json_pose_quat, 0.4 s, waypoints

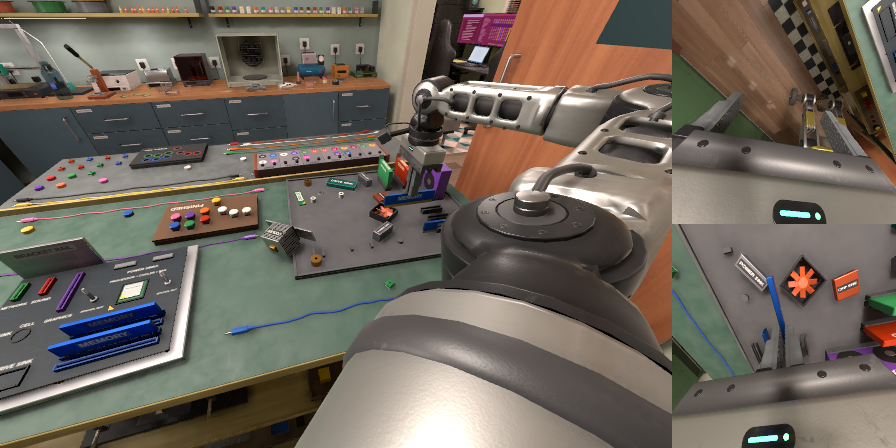R 234 -599 115, 0 -1 -100, 74 -67 1, 6. L 381 384 317, 0 0 -100, 0 -100 0, 110. Base. Head -55 40. Camera 89 -70 438, 44 -63 -64, -82 -57 0
{"right": {"position": [0.234, -0.599, 0.115], "rotation": [0.004, 0.915, 0.404, -0.002], "gripper": 0.006}, "left": {"position": [0.381, 0.384, 0.317], "rotation": [0.000, 1.000, 0.001, 0.000], "gripper": 0.110}, "base": [0.000, 0.000, 0.000], "head": [-0.958, 0.697]}

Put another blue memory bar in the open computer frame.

{"right": {"position": [0.304, -0.448, 0.133], "rotation": [0.002, 0.910, 0.415, -0.002], "gripper": 0.000}, "left": {"position": [0.380, 0.385, 0.317]}}
